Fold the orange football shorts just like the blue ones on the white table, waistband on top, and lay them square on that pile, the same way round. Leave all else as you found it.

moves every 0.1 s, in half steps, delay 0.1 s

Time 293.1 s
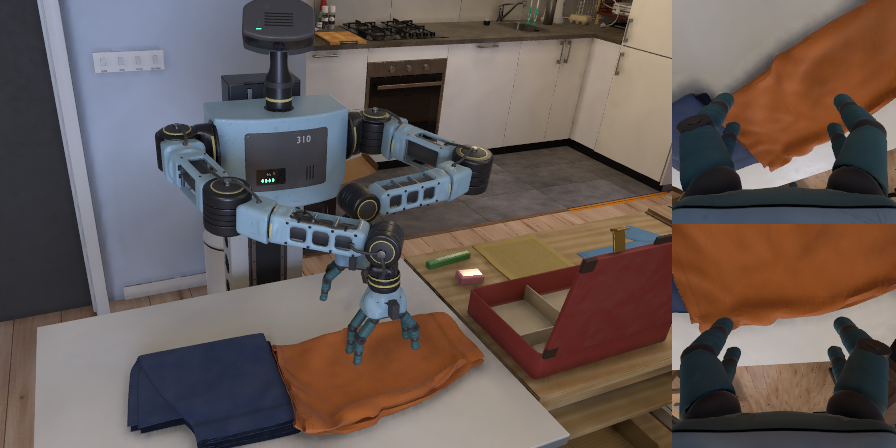C528 R528688477507600495593496536104t519439631i519560631m481561631r481440631e451629503 L514688518500600500599500484104t518560631i519440631m481439631r481561631e577629561

hold
hold
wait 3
R496498501 L498500500 B500500502
R492498498 L496500499500502500500 B500499503
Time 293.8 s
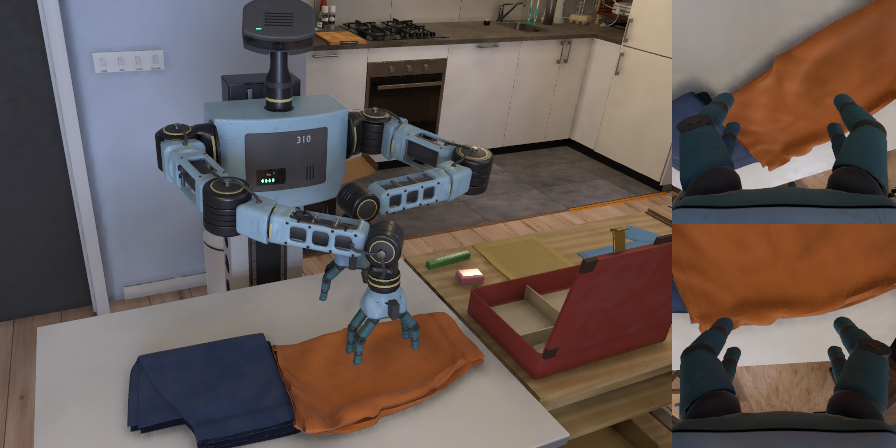C528 R528688477507600495593496536104t519439631i519560631m481561631r481440631e451629503 L514688518500600500599500485104t518560631i519440631m481439631r481561631e577629560

R490498498500502500500 L495500497 B499499505
R487500495500504500500 L491498496500504500500 B499498507
R486498492 L491498494500504500500 B499498509
R482498489500506500500 L489498493500506500500 B499498510
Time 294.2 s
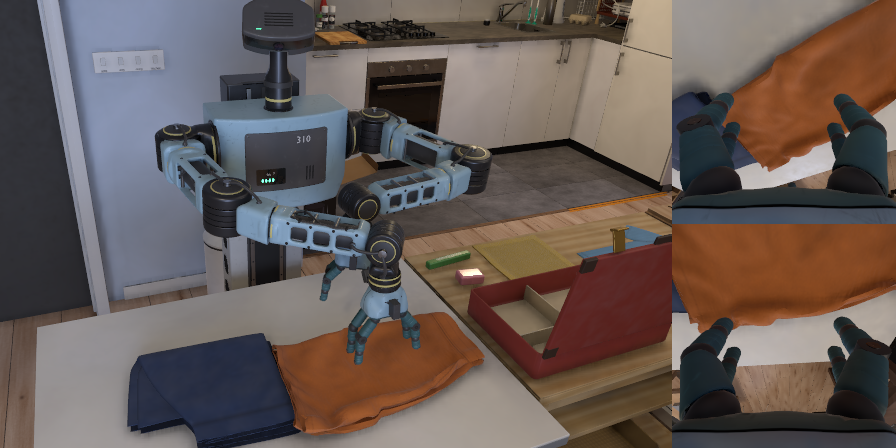C528 R529688478507600495593496537104t519439631i519560631m481561631r481440631e451629502 L514688518500600500599500485104t518560631i519440631m481439631r481561631e577630562

R479500486500506500500 L488500489500506500500 B499498511
R477500486500508500500e482494491 L488500489498508500500 B498497513
R475500485500508500500 L487498488498508500500 B498496515
R472498482500508500500 L485498488498508500500 B498496516
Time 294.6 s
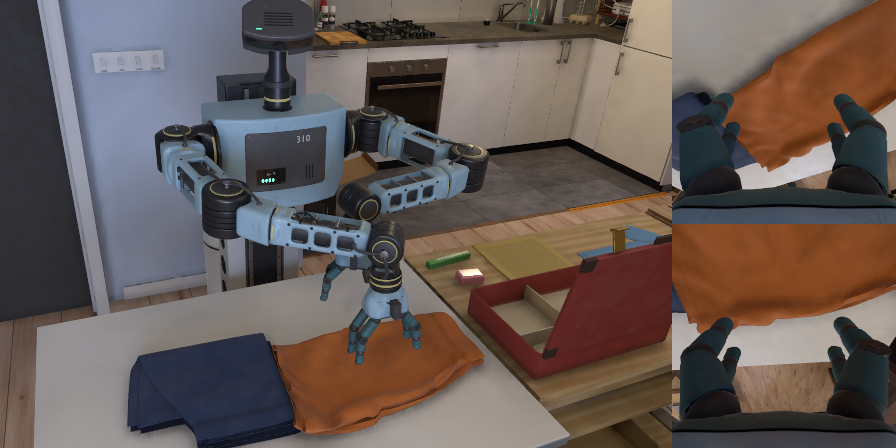C528 R529688478507600495593496537104t519439631i519560631m481561631r481440631e451629500 L514688518500600500599500485104t518560631i519440631m481439631r481561631e575630564

R470498482500508500500 L483498485500508500500 B498496517
R468498479500510500500 L484500483500510500500 B498496518
R467498477500510500500 L482500481500510500500 B498496519
R465498476500510500500 L480500480500510500500 B498496521
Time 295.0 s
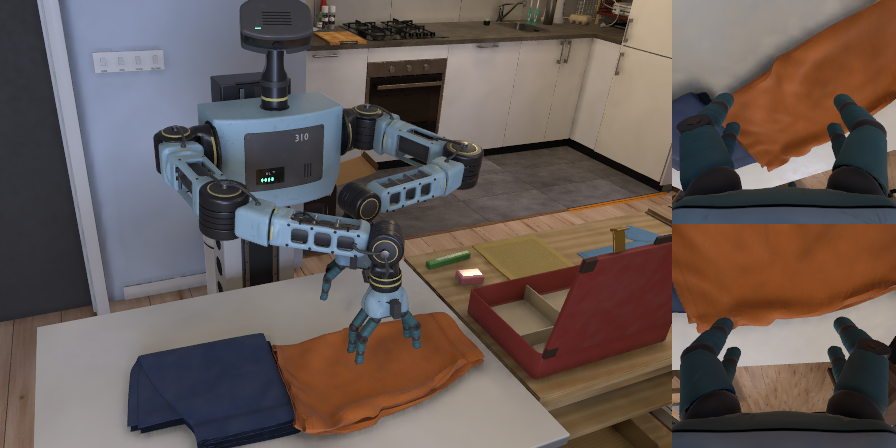C528 R529688478507600495593496537104t519439631i519560631m481561631r481440631e450628498 L514688519500600500599500486104t518560631i519440631m481439631r481561631e573629567

R465498476500512500500 L480498480500512500500 B498495522
R463498476500512500500 L480498480500512500500 B497495522
R459500473500512500500 L479498478498512500500 B497495522
R459500473500512500500 L479498478498512500500 B497495523
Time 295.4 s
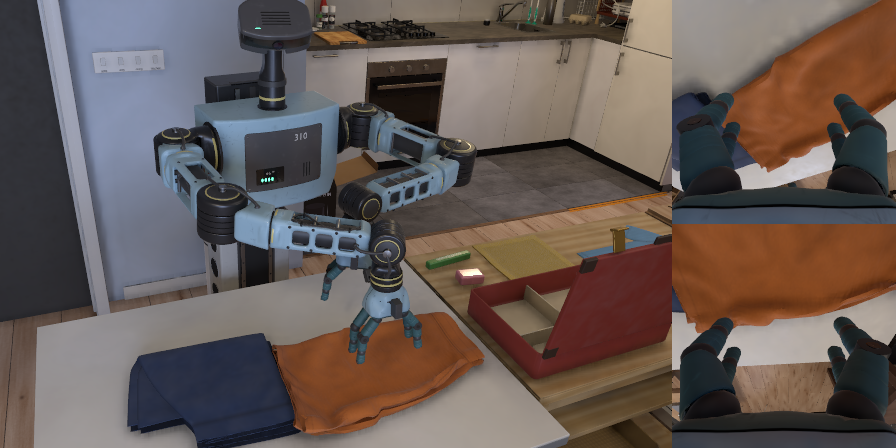C528 R529688478507600495593496537104t519439631i519560631m481561631r481440631e450628494 L515688519500600501599500486104t518560631i519440631m481439631r481561631e570630571

R459498473500512500500 L479498478498512500500 B498495524
R460498471500514500500 L479500478500512500500 B498495524
R460498471500514500500 L479500478500514500500 B497494524
R458500471500514500500e467496483 L477500478500514500500 B497494525
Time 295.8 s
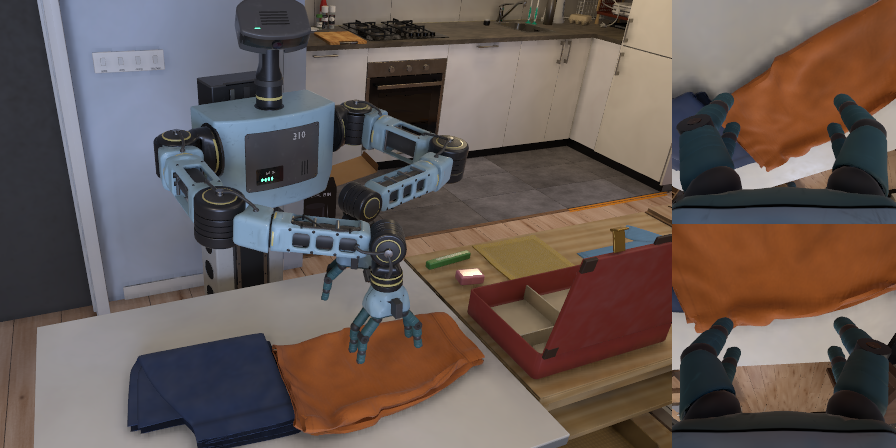C528 R530688478507600495593495538104t519439631i519560631m481561631r481440631e450628490 L515688519500600500599500486104t518560631i519440631m481439631r481561631e566630575

R458498473500512500500e471496484 L475498477500514500500 B497494525
R458498471500512502500e469496486 L477498478498512500500 B497495524
R460500471500512502500e469494486 L479498478498512500500 B497495523
R461500474500512500500e469500486 L481500479498512500500e483496479 B498495523
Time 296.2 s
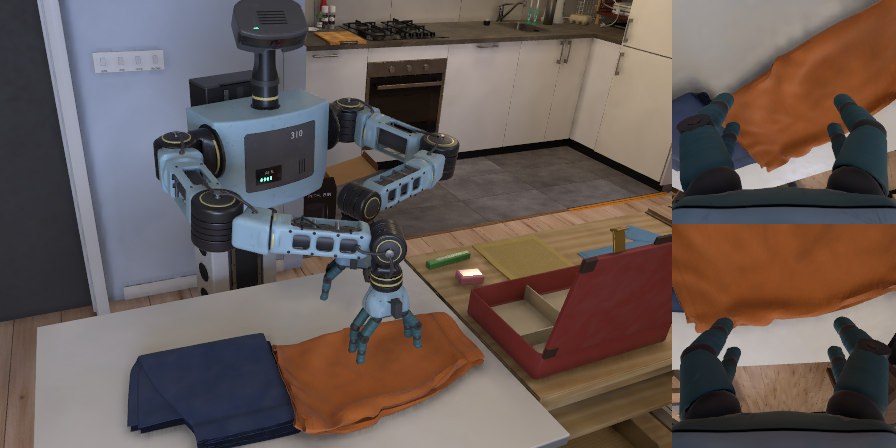C528 R529688478507600495592496538104t519439631i519560631m481561631r481440631e449628486 L515688519500600500599500486104t518560631i519440631m481439631r481561631e562630579

R461498474500512500500e467500485 L481498479500512500500 B498495523
R461498474500512500500e469502486 L481500479500512500500 B497495522
R463498476500512500500e472500487 L480500480500512500500 B497495521
R464498478500512500500e474498487 L480500482500512500500 B498495521
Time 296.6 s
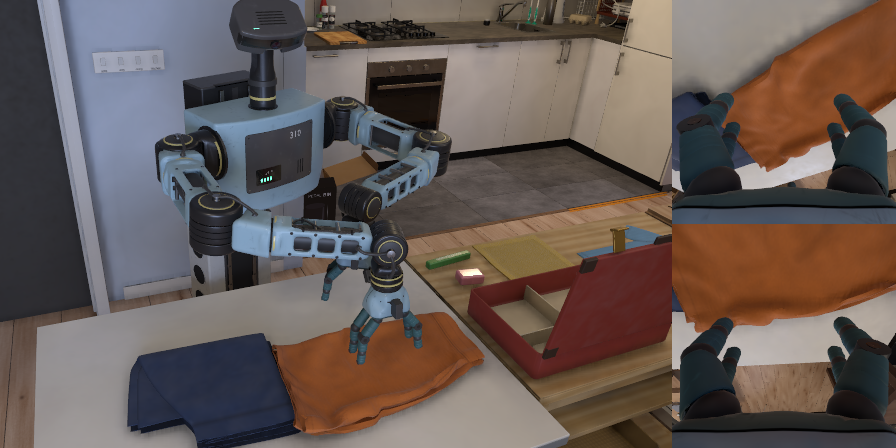C528 R530688478507600495592496538104t519439631i519560631m481561631r481440631e449627483 L515688519500600500599500486104t518560631i519440631m481439631r481561631e557629582

R467498477500512500500 L482498483500510500500 B498496520
R469500477500510500500 L484500483500510500500 B498496518
R472498480500510500500 L485498486498510500500 B498496517
R472498482500508500500 L485498486498510500500 B498496516
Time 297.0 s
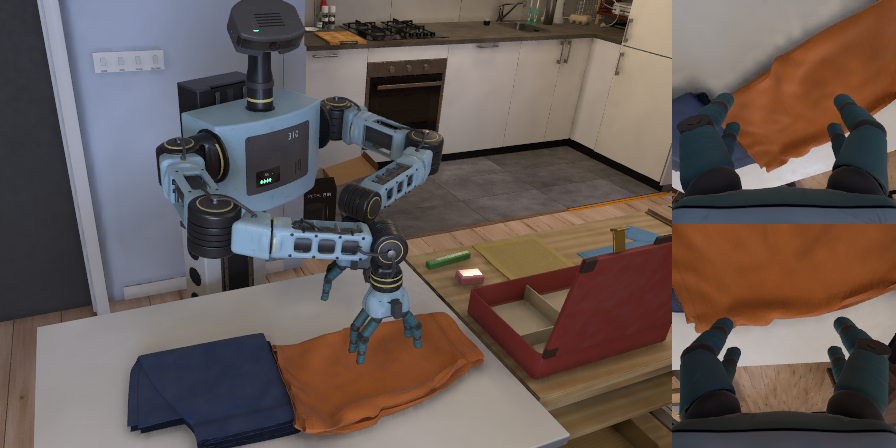C528 R529688478507600495593495537104t519439631i519560631m481561631r481440631e449627480 L515688519500600501599500486104t518560631i519440631m481439631r481561631e553629584

R473498483500508502500 L487498486498508500500 B498497515
R477498486500508502500 L488498489500506500500 B499497513
R481500487 L490500491500506500500 B499497511
R483500487500506500500 L492500492500506500500 B499498510
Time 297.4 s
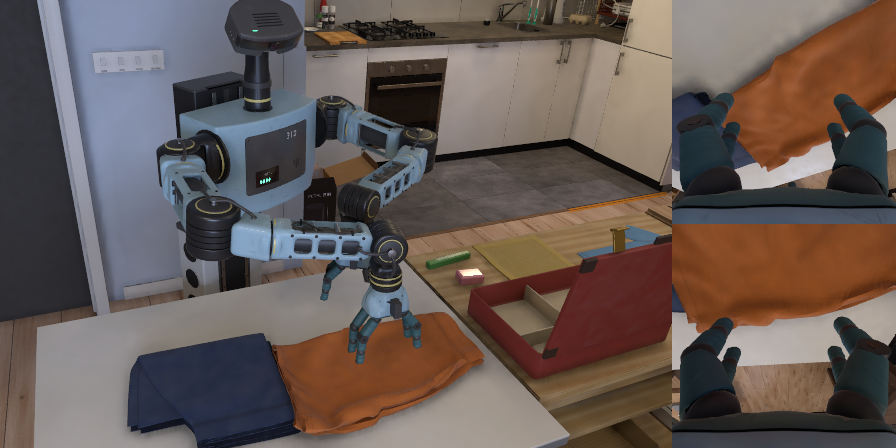C528 R529688478507600495593496537104t519439631i519560631m481561631r481440631e449627478 L515688519500600500599500486104t518560631i519440631m481439631r481561631e550629586

R484500490 L491500494 B499499509
R487498495500504500500 L493498496500504500500 B499499507
R490498498 L494498499 B499499505
R492498498 L496498499
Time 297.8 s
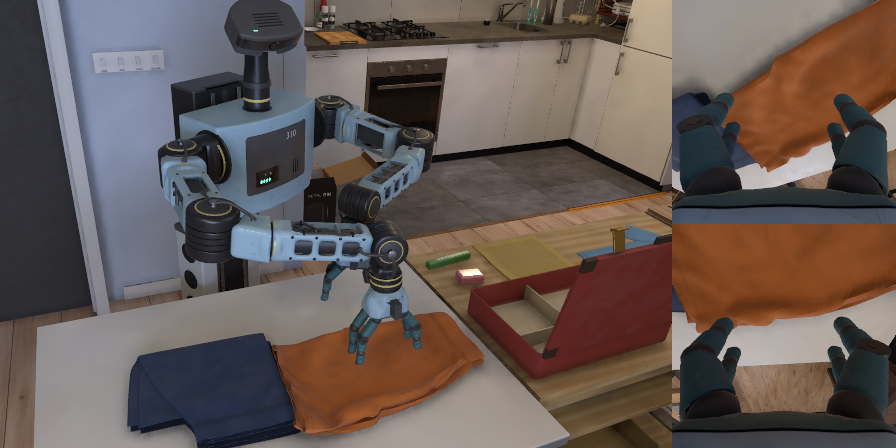C528 R529688478507600495593496537104t519439631i519560631m481561631r481440631e449627476 L515688519500600501599500486104t518560631i519440631m481439631r481561631e548629587

R496498499500502500500 L496498499498502500500 B500499501
hold
hold
hold
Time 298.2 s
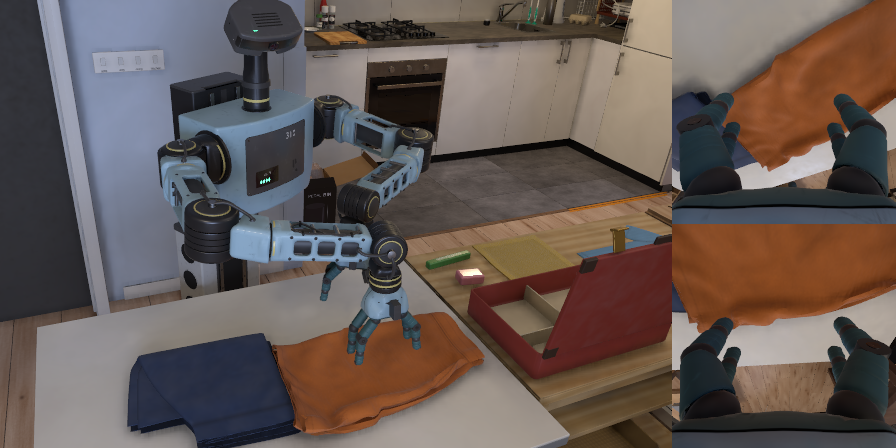C528 R529688477507600495593496537104t519439631i519560631m481561631r481440631e449627476 L514688518500600500599500485104t518560631i519440631m481439631r481561631e548629587

hold
R499514504 L499516504500490500500
R497532503501500502500 L500534502500482500500
R497546503503502505500 L500548502500474500500
R497550505503502505500 L500550502500472500500
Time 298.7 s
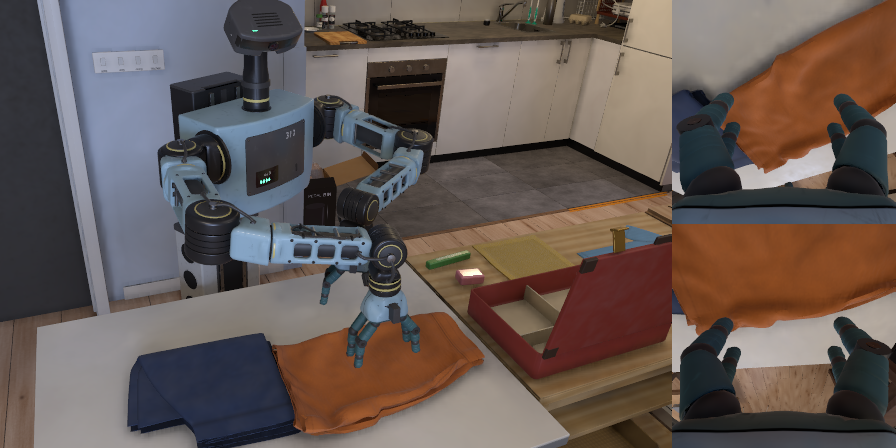C528 R529691477506600496593496536104t519439631i519560631m481561631r481440631e449628476 L514691518501600500600500491104t518560631i519440631m481439631r481561631e548630587

R499548506503502505500 L500550502500470500500
R499548506503500505500 L499550504500470500500
R497546503503500505500 L499550504498470500500
R497546503503502503500 L500548502498470500500
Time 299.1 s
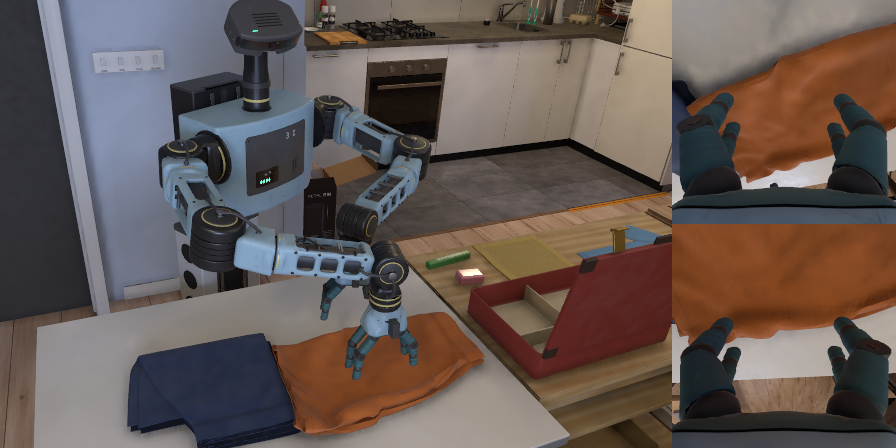C528 R528699478503600498593498536104t519439631i519560631m481561631r481440631e451632477 L514699518500600500600500507104t518560631i519440631m481439631r481561631e547634586

R497546503503502503500 L500546502500470502500
R498544501503502503500 L500544502500472502500
R498546501 L499546504500476500500
R498544501 L499546504498482500500
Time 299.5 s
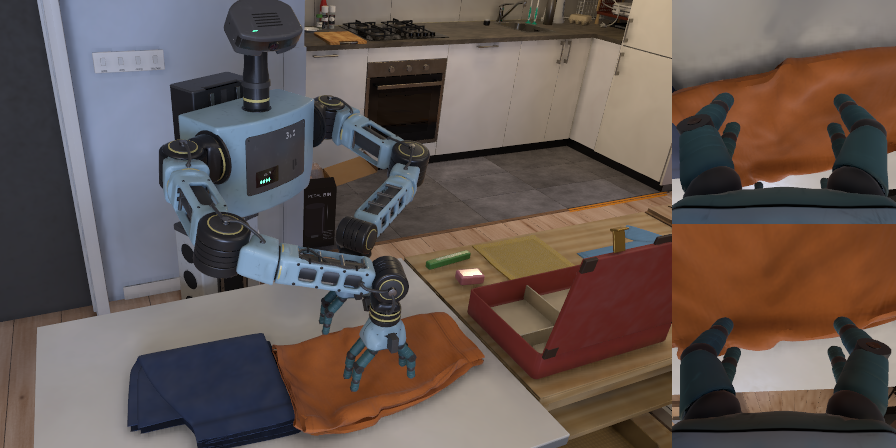C528 R528707478501600500594499535104t519439631i519560631m481561631r481440631e452636478 L514707518500600500597500524104t518560631i519440631m481439631r481561631e546638586

R497544503 L499546504498486500500
R497542503e514514508 L500542502498486500500
R497540503 L500540502500488500500
R500534502 L500536502500488500500
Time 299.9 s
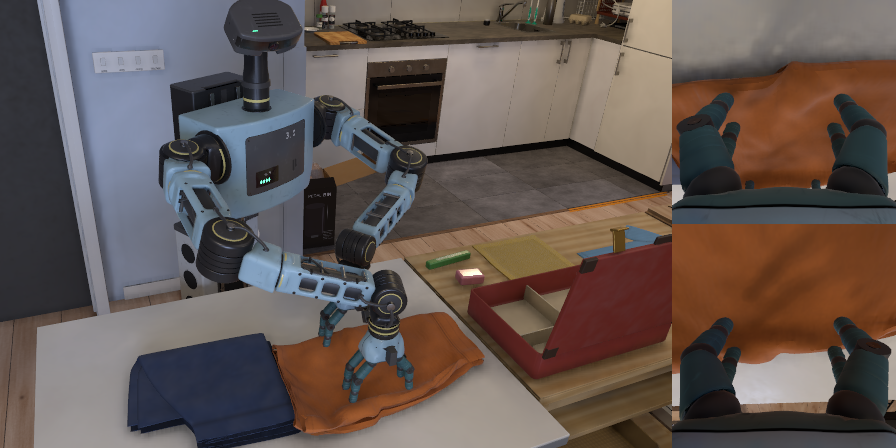C528 R528714478500600500594500535104t519439631i519560631m481561631r481440631e453639479 L514714518500600500595500532104t518560631i519440631m481439631r481561631e545642586

R500528502 L500530502
R500524502 L500524502
R500520502 L499518504
R499516504 L500516502
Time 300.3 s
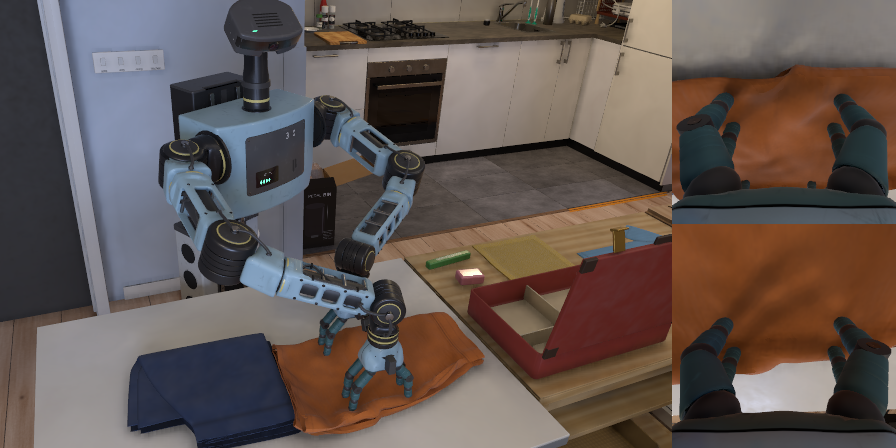C528 R528719478500600500594500535104t519439631i519560631m481561631r481440631e454640480 L514719518500600500593500536104t518560631i519440631m481439631r481561631e544645586

R499512504 L500512502
R500508502 L500510502
R498506501
Ri500501500
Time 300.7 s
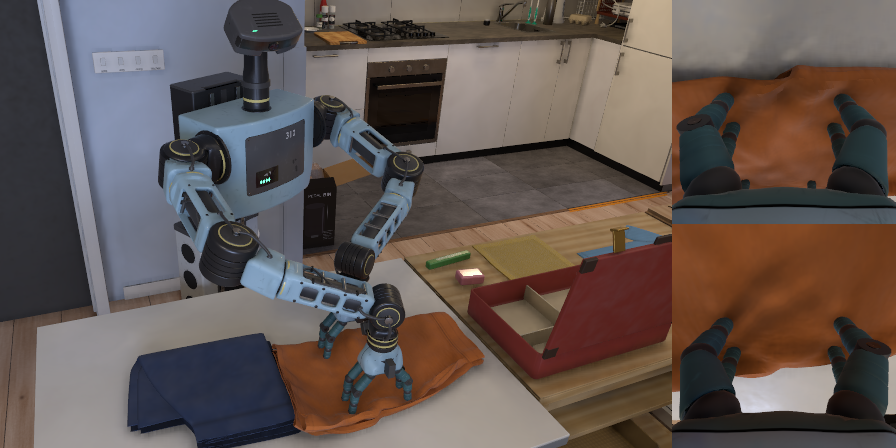C528 R528721478501600500594499535105t519439631i519560631m481561631r481439631e455642481 L514721518500600500593500536104t518560631i519440631m481439631r481561631e543646586

Rt500501500
Rm500499500 Lm500501500
R500502502 Lr500499500
Lt500501499
R500504502
Rt499501500r500501500 L500504502m500501500
R500506502 L500506502
hold
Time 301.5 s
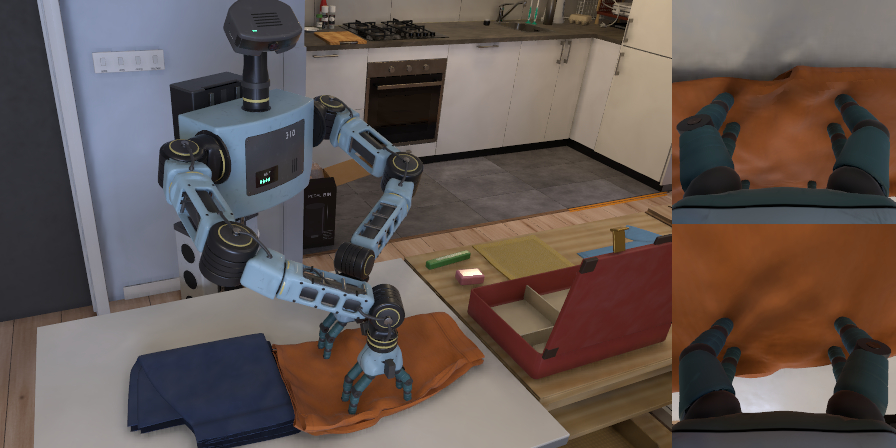C528 R528721478501600500594499535105t518439631i519561631m481561631r481440631e455642481 L514721518500600500593500536105t518561631i519440631m481439631r481561631e543646586

R500506502t500501501
Rm500498500r500501501 Lt500500501
Rt500505501i500496501m500495501r500505501 Lt500496501i500504501m500505501r500495501
Rt500509502i500489503m500488503r500513503 Lt500491502i500510502m500511502r500489502
Rt500515502i500480503m500480503r500521503 Lt500487502i500517503m500518503r500482503
Rt500516502i500477503m500477503r500523503 Lt500486502i500519503m500520503r500480503
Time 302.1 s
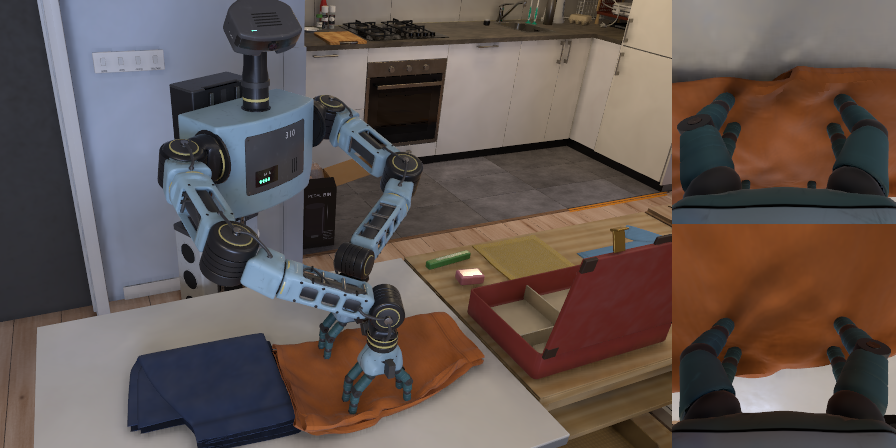C528 R528721478500600500594500535102t518441631i519559631m481559631r481442631e455642481 L514722518500600500593500536101t518559631i519442632m481441631r481559631e543646586

Rt500517501i500474501m500474501r500526501 L501506502t500485501i500521501m500522501r500479501
Rt500511499i500483499m500484499r500517499 L501508502t500492500i500513500m500513500r500487500
R498512500500500502500t500505499i500492498m500492498r500509498 Li500507499m500506499r500493499
Rt500504498i500496497m500496497r500506497 Lt500497498i500503498m500502498r500497498
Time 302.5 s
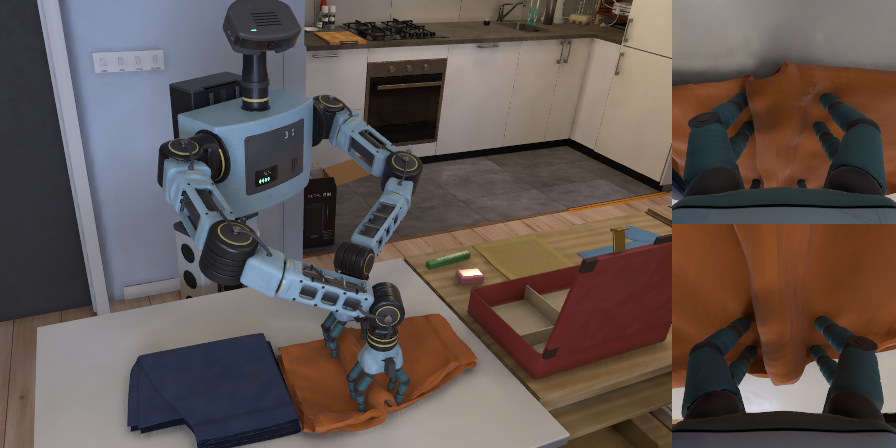C528 R528721478501600500594499535062t518459633i519538634m481537634r481462634e455642481 L514721518500600500593500536069t518544633i519459634m481460633r481542633e543646586

Rt500502499i500499498m500499498r500502498 Lt500498499i500501499m500500499r500499499
Rt500496500i500506500m500506500r500495500 Lt500503499i500495499m500495499r500504499
Rt500488500i500514500m500514500r500486500 Lt500509500i500490499m500490499r500510499
Rt500486500i500516500m500517500r500484500 Lt500510500i500488499m500488499r500512499
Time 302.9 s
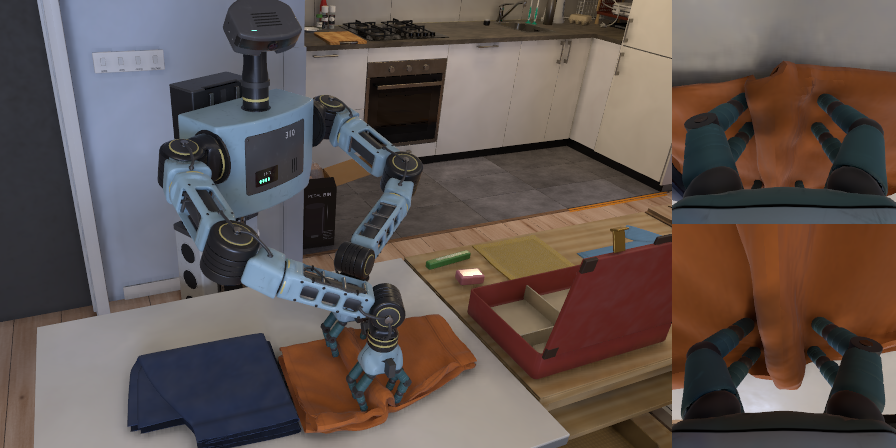C528 R528721478500600500594500535059t518462631i519536631m481536631r481464631e455642481 L514721518500600500593500536067t518543631i519459632m481460632r481541632e543646586

Rt500487499i500516499m500517499r500484499 Lt500509500i500488499m500488499r500512499
Rt500491499i500513499m500513499r500487499 Lt500506499i500491499m500490499r500509499
Rt500494499i500510499m500510499r500491499 Lt500504499i500493499r500507499
Rt500496500r500493499 Lm500495500r500504500
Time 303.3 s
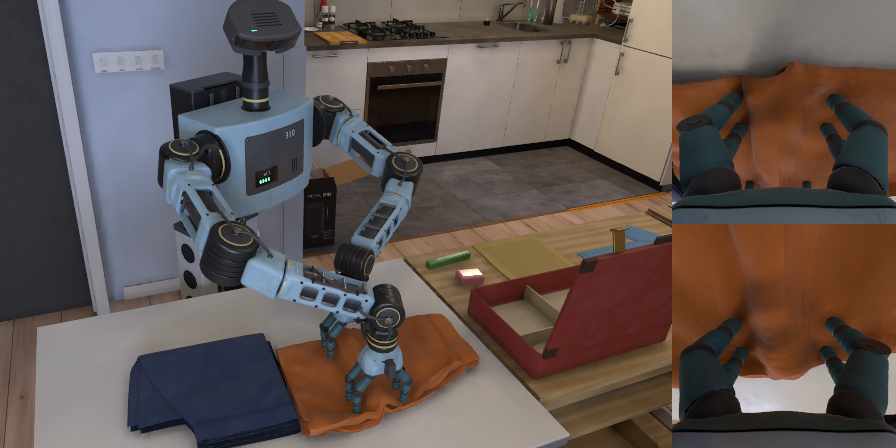C528 R528721478500600500594500535090t518447631i519552631m481553631r481448631e455642481 L514722518500600500593500536090t518553631i519447631m481448631r481553631e543646586

Rt500505501i500494501m500494501r500506501 Lt500496501i500505501m500506501r500494501
Rt500516502i500478502m500477502r500522502 Lt500489502i500517502m500518502r500482502
Rt500527500i500460498m500460498r500539498 Lt500482501i500528500m500529500r500472500
Rt500533497i500451492m500451492r500548492 Lt500480501i500531499m500532499r500469499
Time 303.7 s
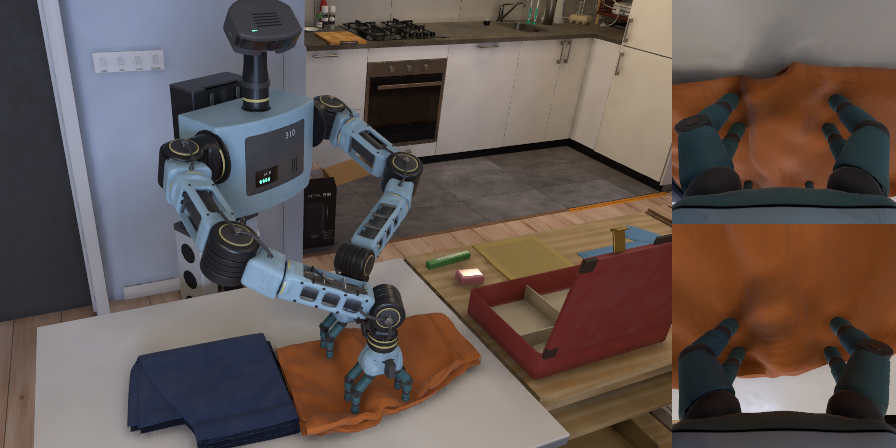C528 R528721478500600500594500535089t518448631i519553631m481553631r481448631e455642481 L514722518500600500593500536088t518552631i519448631m481448631r481552631e543646586

Rt500527495i500461490m500461490r500539490 Lt500482498i500526496m500526496r500473496
Rt500522495i500474491m500474491r500526491 Lt500484497i500518496m500518496r500481496
Rt500510497i500491496m500491496r500510496 Lt500491498i500508498m500507498r500491498
Rt500492503i500513505m500510504r500491503 Lt500504500i500492501m500492501r500507501
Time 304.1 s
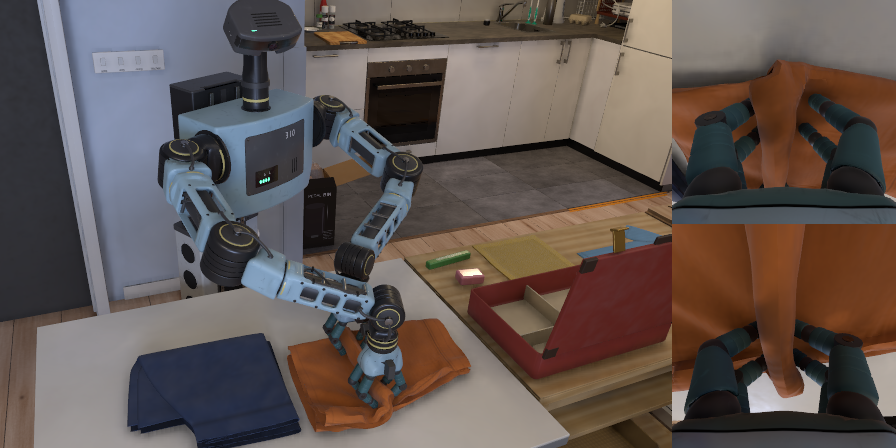C528 R528722478500600500594500535010t518482628i519508625m481510626r481488626e455642481 L514722518500600500593500536037t518531630i519478629m481478629r481523630e543646586

Rt500474504i500533507m500530506r500472505 Lt500516502i500477503m500477503r500522503
Rt500470504i500538506m500536505r500465505 Lt500519501i500474502m500473502r500526502
Rt500471502i500537502m500536502r500465502 Lt500518501i500475501m500474501r500526501
Rt500479499i500530498m500529498r500472498 Lt500513500i500480499m500480499r500521499
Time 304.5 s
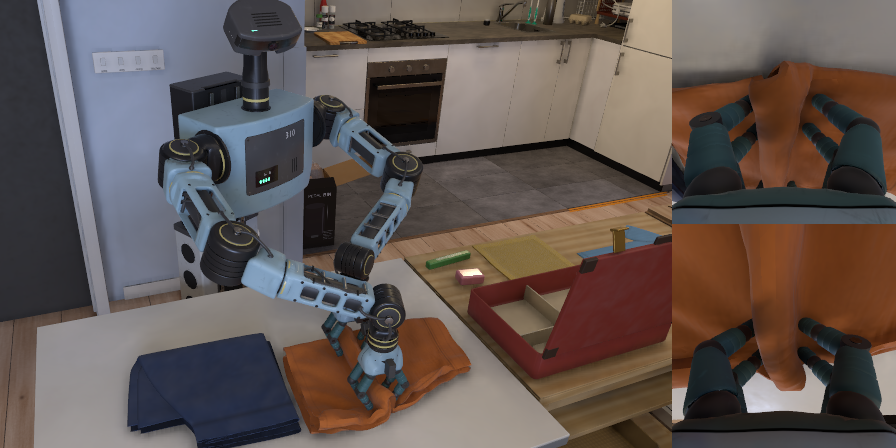C528 R528721478500600500594500535047t518465631i519528631m481529631r481470631e455642481 L514721518500600500593500536059t518540631i519465631m481465631r481534631e543646586

Rt500486498i500523497m500521497r500480497 Li500486498m500485498r500516498
R500508502i500516497m500513497r500486497 Li500491498
Rt500504500i500497500m500496500r500503500 Lt500496500i500508501m500508501r500493501
Rt500507501i500492501m500491501r500508501 Lt500480500i500531500m500532500r500468500
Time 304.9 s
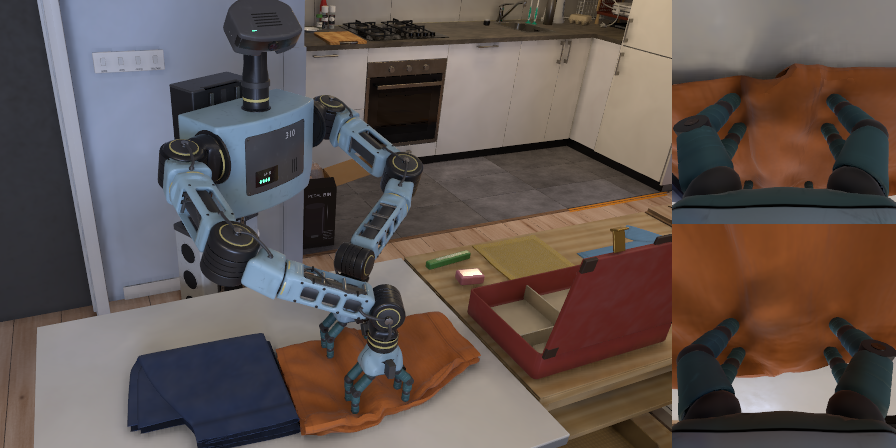C528 R528722478500600500594500535095t518445630i519556629m481557629r481444630e455642481 L514722518500600500593500536090t518552631i519446630m481446630r481554630e543646586

Rt500508501i500490502m500490502r500510502 Lt500467497i500550492m500551492r500450492
Rt500504501i500495502m500495502r500504502 Lt500464494i500551485m500552485r500448485
Rt500514501i500478501m500478501r500522501 Lt500471492i500537485m500539485r500461484
Rt500525499i500461496m500461496r500539496 Lt500483495i500517494m500518493r500482493
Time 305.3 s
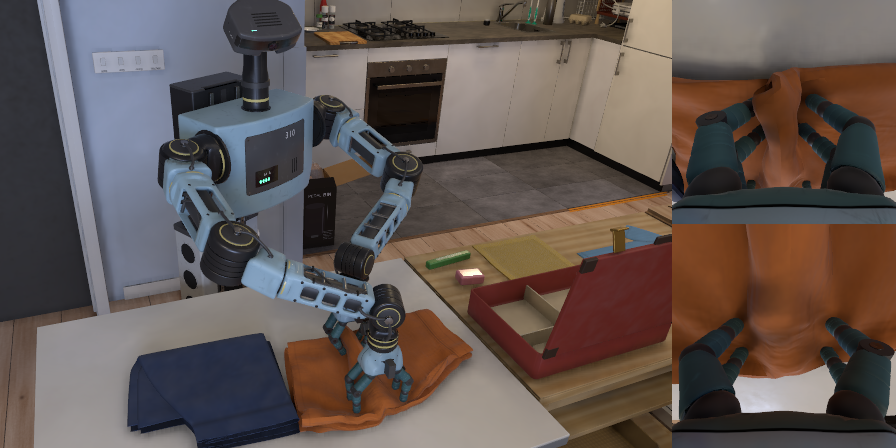C528 R528721478500600500594500535084t518451631i519551630m481551630r481449631e455642481 L514722518500600500593500536022t518524629i519486627m481486627r481515627e543646586

Rt500531496i500453490m500452490r500548490 Lt500495500i500500503m500506500r500494500
Rt500527494i500461488m500461488r500540488 Lt500499501i500497504m500503501r500497501
Rt500519495i500479492m500478492r500523492 Lt500510503i500484506m500489504r500511504
Rt500509500i500496501m500495500r500506500 Lt500523504i500470506m500473505r500526505
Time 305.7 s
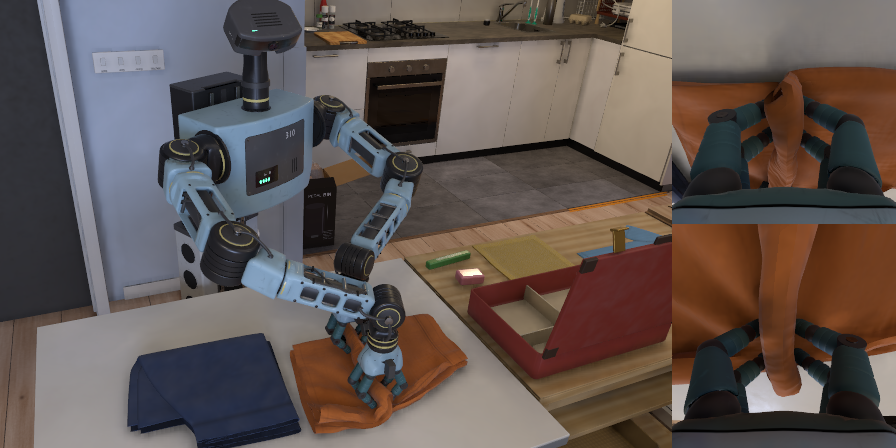C528 R528722478500600500594500535013t519480628i519509625m481511626r481489626e455642481 L514722518500600500593500536007t518515627i519492626m481489627r481511627e543646586

Rt500503502i500503504m500499502r500502501 Lt500527503i500467504m500468504r500531504
Rt500501502i500504504m500501503r500500502 Lt500525501i500470501m500468501r500531501
Ri500503503m500501502r500499502 Lt500519500i500477499m500474499r500526499
Rt500500501i500503502m500502502r500498502 Lt500512499i500483498m500480498r500520498
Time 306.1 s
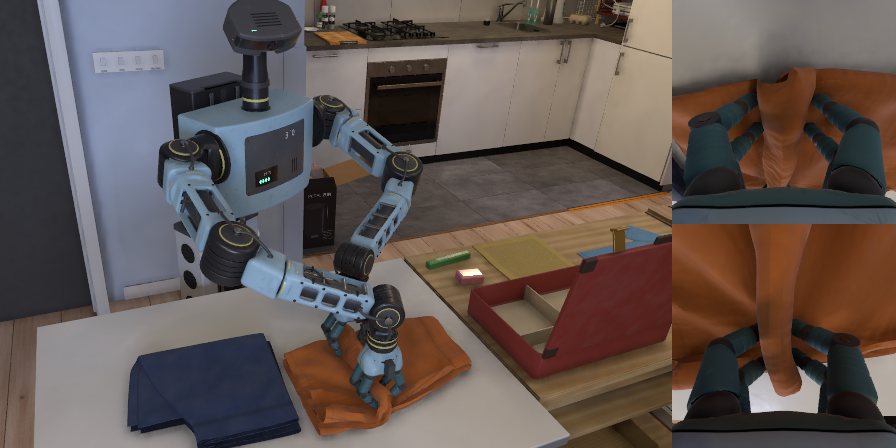C528 R528722478500600500594500535009t518485629i519510627m481512628r481488628e455642481 L514721518500600500593500536062t518540631i519462631m481465631r481535631e543646586

Rt500499501i500503501 Lm500486498r500515498
Rt500497502i500505502m500504502r500495502 Lt500496501i500507501m500507501r500493501
Rt500488502i500514503m500514503r500486503 Lt500480500i500531499m500532498r500469498
Rt500478501i500525502m500524502r500475502 Lt500467497i500549492m500550491r500451491
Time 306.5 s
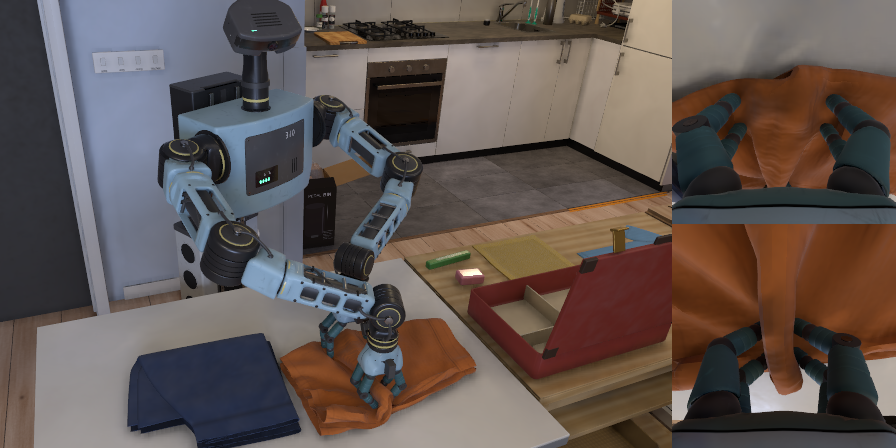C528 R528721478500600500594500535012t518484630i519513629m481513629r481487629e455642481 L514722518500600500593500536086t518551630i519448630m481448630r481551630e543646586

Rt500475501i500527501m500526501r500473501 Lt500464493i500551484m500552483r500449483
Rt500478500i500525500m500525500r500474500 Lt500471492i500536485m500537485r500463485
Rt500484499i500521499m500520499r500480499 Lt500484496i500515495m500516495r500483495
Rt500489499i500517499m500515499r500485499 Lt500495501i500500503m500507500r500492500
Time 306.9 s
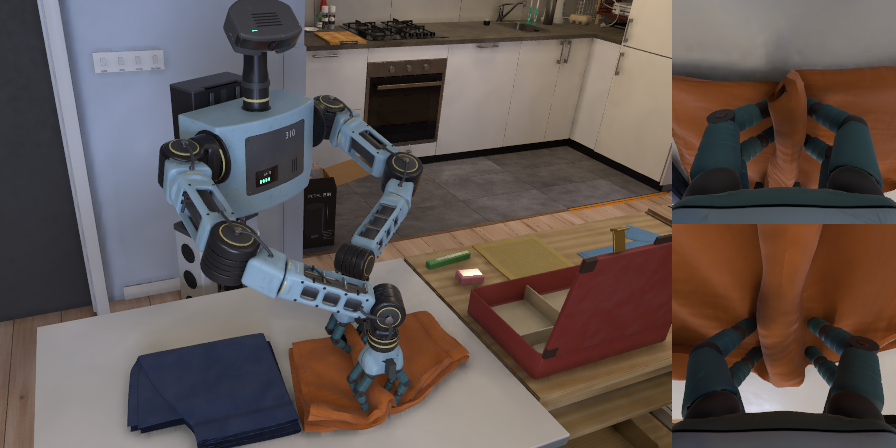C528 R528721478500600500594500535057t518462631i519535631m481536631r481464631e455642481 L514722518500600500593500536005t518516627i519495623m481490625r481510625e543646586

Rm500510499r500490499 Lt500499501i500497504m500503501r500496501
Rt500505501i500493501m500493501r500507501 Lt500501501i500495503m500501501r500499501
Rt500519500i500473498m500472499r500527499 Lt500510502i500486504m500490503r500510503
Rt500531496i500455490m500455491r500545491 Lt500520503i500475504m500477504r500524504
